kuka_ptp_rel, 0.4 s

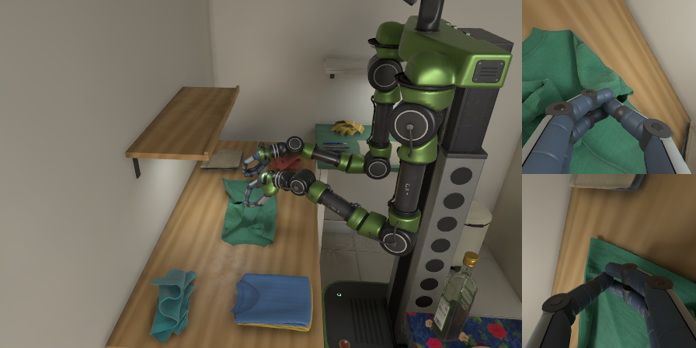R joints 7 -10 113 48 -31 115, 597 -232 64, 71 0 -71, -64 -42 -64, 0, tips 0 -4 144, 12 4 146, -12 5 146. L joints -27 -9 119 -2 -31 153, 558 31 94, 71 0 -70, 52 -67 53, 0, tips 0 2 145, 12 -4 146, -12 -5 147. Torso joints 568. Base. Camera 395 1179 891, 8 -86 -51, -100 -9 -1

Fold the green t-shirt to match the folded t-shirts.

R: PTP_REL {A1 0.41, A2 -1.30, A3 -0.62, A4 5.81, A5 1.72, A6 -5.94}
R: GRIP(0.4)
L: PTP_REL {A1 -0.85, A2 -2.10, A3 -0.43, A4 -1.56, A5 3.30, A6 0.79}
